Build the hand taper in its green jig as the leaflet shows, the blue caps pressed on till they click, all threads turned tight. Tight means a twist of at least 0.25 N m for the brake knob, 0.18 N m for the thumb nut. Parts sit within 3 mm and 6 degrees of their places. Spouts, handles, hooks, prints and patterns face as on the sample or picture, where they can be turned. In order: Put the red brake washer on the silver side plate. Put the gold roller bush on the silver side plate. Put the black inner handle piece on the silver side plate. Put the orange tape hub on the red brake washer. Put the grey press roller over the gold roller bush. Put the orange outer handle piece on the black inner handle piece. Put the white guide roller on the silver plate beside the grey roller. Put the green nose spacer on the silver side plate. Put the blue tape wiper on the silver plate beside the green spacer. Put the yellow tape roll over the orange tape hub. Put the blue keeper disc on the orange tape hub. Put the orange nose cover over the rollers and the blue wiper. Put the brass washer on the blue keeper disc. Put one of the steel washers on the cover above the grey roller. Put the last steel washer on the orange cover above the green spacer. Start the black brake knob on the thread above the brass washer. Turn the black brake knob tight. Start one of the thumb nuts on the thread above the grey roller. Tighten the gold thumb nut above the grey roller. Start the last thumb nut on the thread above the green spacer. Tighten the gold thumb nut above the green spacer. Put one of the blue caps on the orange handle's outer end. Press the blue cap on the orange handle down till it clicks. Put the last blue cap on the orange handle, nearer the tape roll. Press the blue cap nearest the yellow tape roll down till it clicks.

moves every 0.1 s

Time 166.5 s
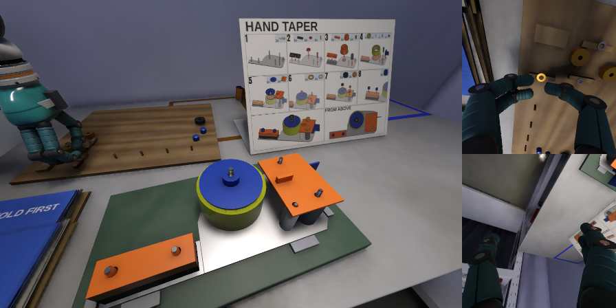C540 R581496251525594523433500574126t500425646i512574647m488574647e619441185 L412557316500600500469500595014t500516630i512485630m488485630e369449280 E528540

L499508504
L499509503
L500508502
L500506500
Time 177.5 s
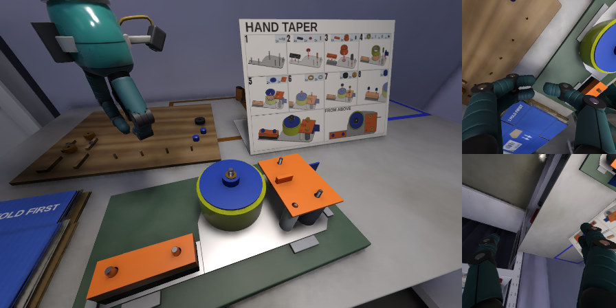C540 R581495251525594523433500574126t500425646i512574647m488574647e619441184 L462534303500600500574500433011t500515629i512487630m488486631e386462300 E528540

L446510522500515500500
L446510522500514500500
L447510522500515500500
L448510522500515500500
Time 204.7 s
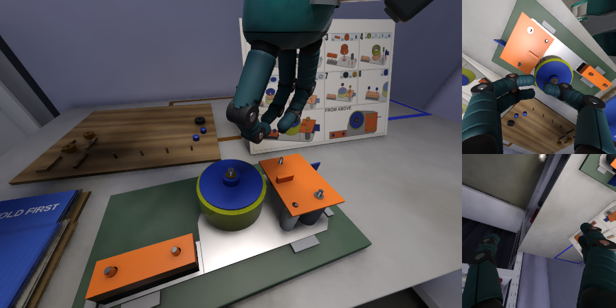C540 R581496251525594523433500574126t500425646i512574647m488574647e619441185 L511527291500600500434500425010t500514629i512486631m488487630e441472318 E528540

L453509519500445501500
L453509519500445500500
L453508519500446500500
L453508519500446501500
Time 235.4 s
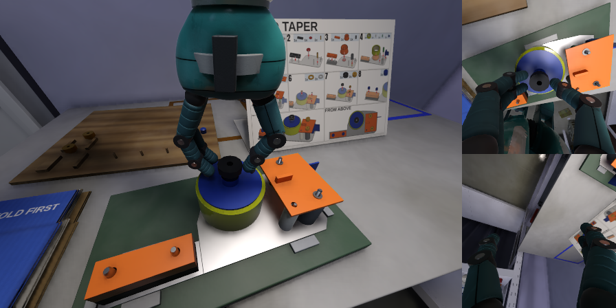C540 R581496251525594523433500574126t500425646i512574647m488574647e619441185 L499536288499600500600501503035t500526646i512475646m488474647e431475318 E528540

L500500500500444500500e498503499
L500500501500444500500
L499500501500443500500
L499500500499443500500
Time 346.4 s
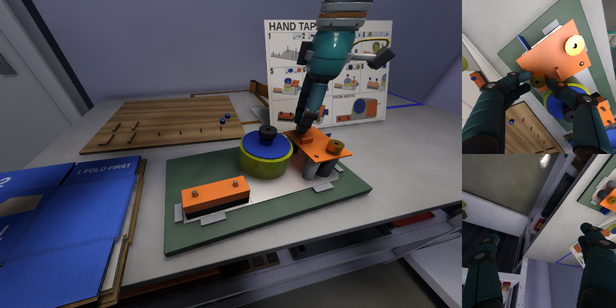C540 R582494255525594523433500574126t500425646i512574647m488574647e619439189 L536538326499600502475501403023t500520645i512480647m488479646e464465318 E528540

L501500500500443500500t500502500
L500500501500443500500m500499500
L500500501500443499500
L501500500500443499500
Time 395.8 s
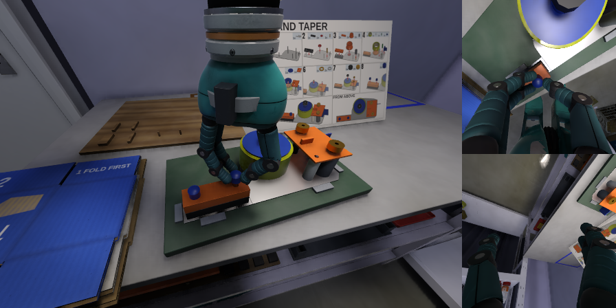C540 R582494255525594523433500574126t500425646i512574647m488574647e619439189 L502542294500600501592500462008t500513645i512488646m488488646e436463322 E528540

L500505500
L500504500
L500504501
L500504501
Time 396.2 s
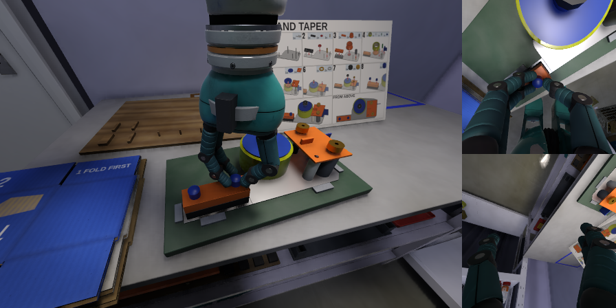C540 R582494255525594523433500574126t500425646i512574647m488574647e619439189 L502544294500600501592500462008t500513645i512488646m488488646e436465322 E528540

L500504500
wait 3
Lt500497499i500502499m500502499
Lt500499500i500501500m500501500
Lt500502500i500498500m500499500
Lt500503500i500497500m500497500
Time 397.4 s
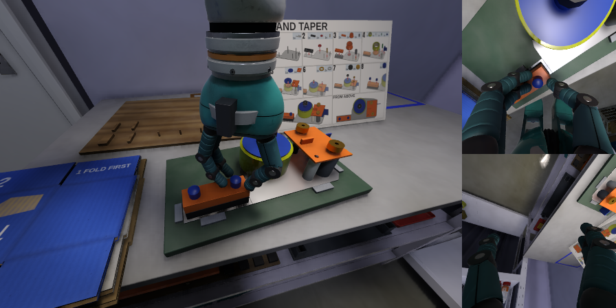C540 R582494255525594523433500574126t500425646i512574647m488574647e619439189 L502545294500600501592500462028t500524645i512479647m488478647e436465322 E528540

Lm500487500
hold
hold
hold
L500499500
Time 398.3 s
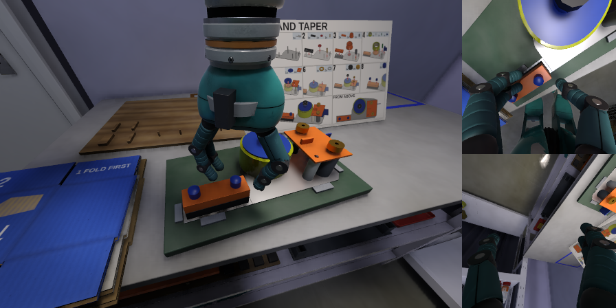C540 R582494255525594523433500574126t500425646i512574647m488574647e619439189 L502543294500600501592500462053t500536645i512465647m488465646e435464322 E528540

L483492507
L479498509499500501500e477492498
L482500508e480493498
L489500505
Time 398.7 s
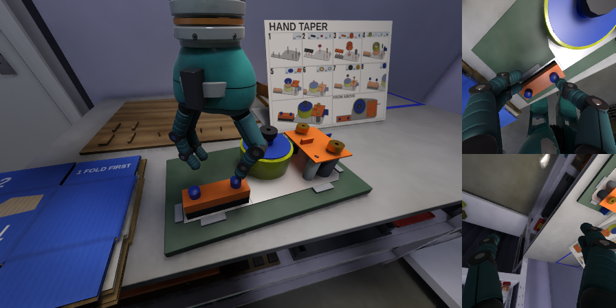C540 R582494255525594523433500574126t500425646i512574647m488574647e619439188 L495540297500600501592500462053t500536645i512465647m488465646e427460322 E528540

L495501501
L499500500
hold
hold
L501502500
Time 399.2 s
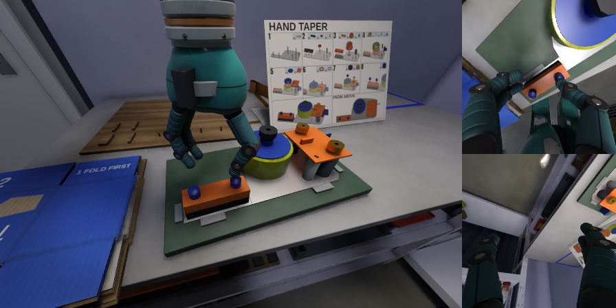C540 R582494255525594523433500574126t500425646i512574647m488574647e619440189 L493540298500600501592501462053t500536645i512465647m488465646e425460321 E528540

L501505500
L500506500
L500505501
L499506501501500501500
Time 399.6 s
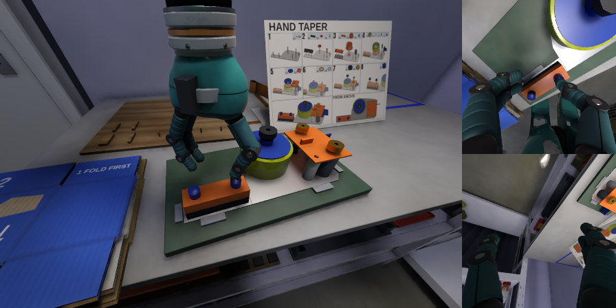C540 R585491249525594523433500574126t500425646i512574647m488574647e622437183 L496539292500600500592500462053t500535645i512465647m488465646e429458316 E528540

L499509501501500502500
L498511501501500503500t500501501
L497514501501499504500t500502501
L497517502501499505500t500503502
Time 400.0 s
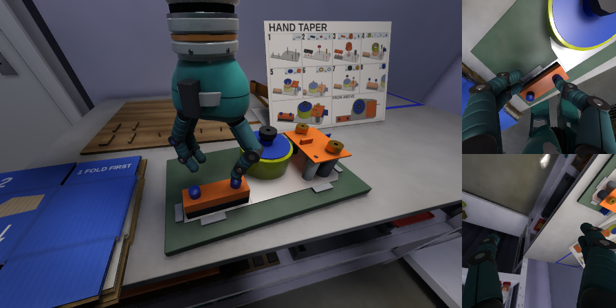C540 R585492249525594523433500574126t500425646i512574647m488574647e622437183 L497540293500600501592500461051t500534644i512465647m488465646e429459316 E528540

L496519502501499506500
Lt500504503
Lt500506504
hold
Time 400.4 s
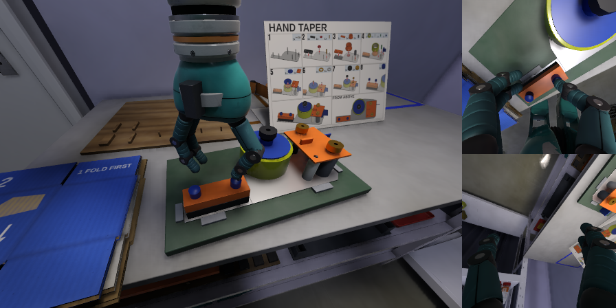C540 R585492250525594523433500574126t500425646i512574647m488574647e622437183 L497540293501600500592499461050t500533643i512465647m488465646e429460316 E528540

Lt500507505
Lt500508505
L495514502502499506500t500509505
R501501502 L500501502500500500500m500501500
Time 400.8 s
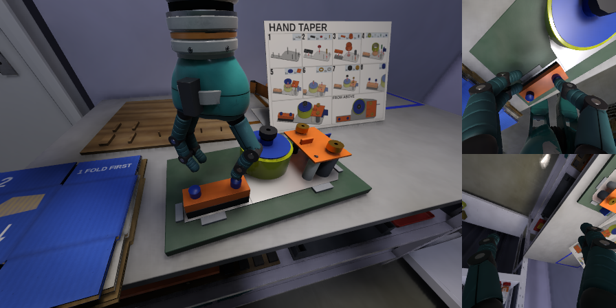C540 R585492250525594523433500574126t500425646i512574647m488574647e622437183 L497539293502600500592499461051t500534646i512465647m488465646e429459316 E528540

hold
R500498501500500500500
Lt500499499
hold
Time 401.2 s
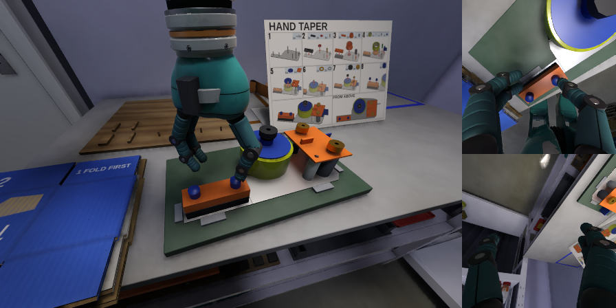C540 R582494255525594523433500574126t500425646i512574647m488574647e619440189 L494542298502600500592498461055t500538648i512465647m488466647e425462322 E528540

Lt500499498i500499500m500499500
L500497500t500509498i500491500m500490500
L500490500t500520498i500482500m500482500
L500481500501500500500t500525498i500476500m500476500
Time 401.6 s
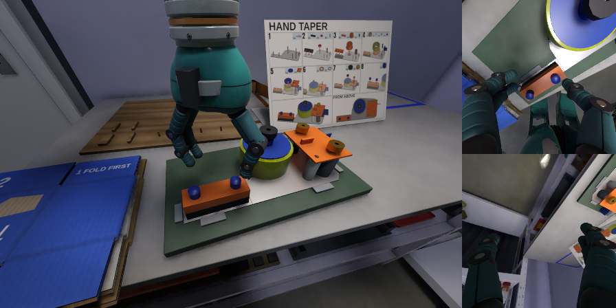C540 R582494255525594523433500574126t500425646i512574647m488574647e619440189 L494540298501600500592499461072t500547646i512457647m488457647e425461322 E528540

L500473500t500524499i500476500m500476500
L500466500t500520500i500477500m500477500
L499461500t500512500i500485499
L495460501t500506500
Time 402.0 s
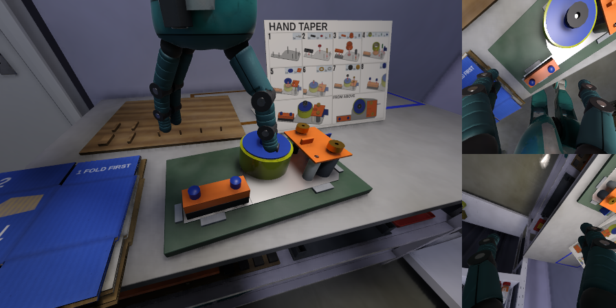C540 R582494255525594523433500574126t500425646i512574647m488574647e619440189 L494523298502600501592499461126t500575645i512427647m488427647e423453321 E528540

L489461503t500501500e485474492
L480466507i500499500
L470474510500500501500
L462484512
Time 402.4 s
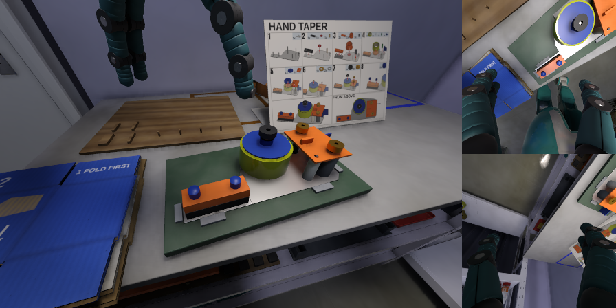C540 R582494255525594523433500574126t500425646i512574647m488574647e619440189 L484509302501600502592499461126t500575645i512426646m488426647e412443316 E528540

L458493513499500501500
L460498512499500502500
R500501500 L465500511
L474501509
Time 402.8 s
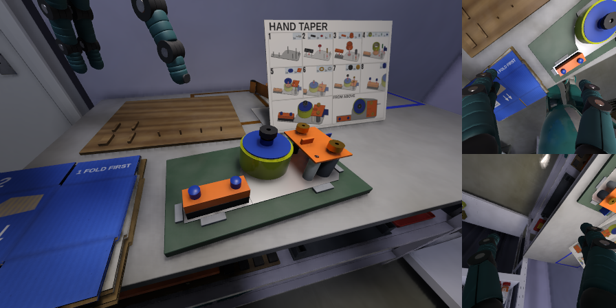C540 R582494255525594523433500574126t500425646i512574647m488574647e619440189 L469508306500600501592500462126t500575645i512426647m488426647e394442307 E528540

L483501506
L491500503
hold
hold
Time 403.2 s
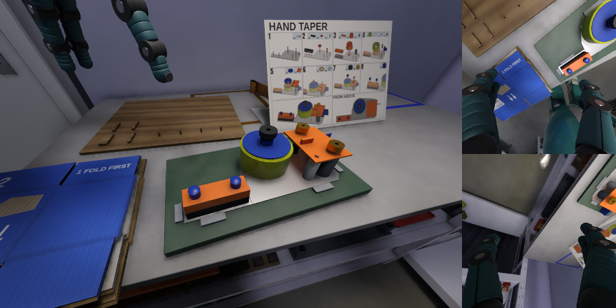C540 R582494255525594523433500574126t500425646i512574647m488574647e619440189 L464508308500600501592501461126t500575645i512426647m488426647e390442303 E528540

hold
hold
L500501501
L500502501
hold
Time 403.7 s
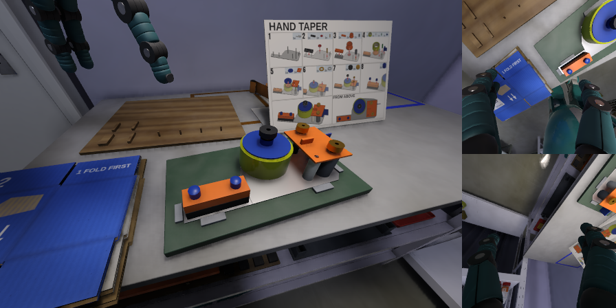C540 R582494255525594523433500574126t500425646i512574647m488574647e619440189 L464508308499600501592501461126t500575645i512426647m488426647e390442304 E528540

hold
hold
hold
hold
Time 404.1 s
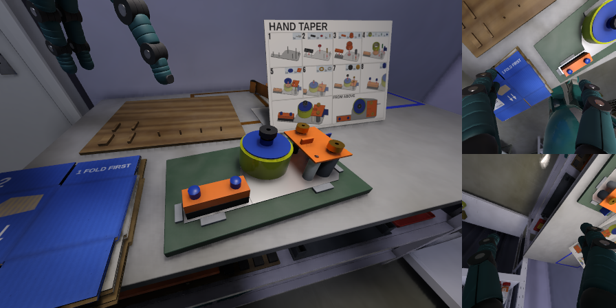C540 R582494255525594523433500574126t500425646i512574647m488574647e619440189 L464509308499600501592501461126t500575645i512426647m488426647e390442304 E528540

hold
hold
hold
hold
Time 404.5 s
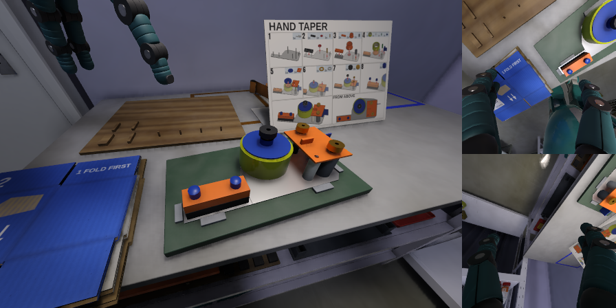C540 R582494255525594522433500574126t500425646i512574647m488574647e619440189 L464509308499600501592501461126t500575645i512426647m488426647e390442304 E528540

done
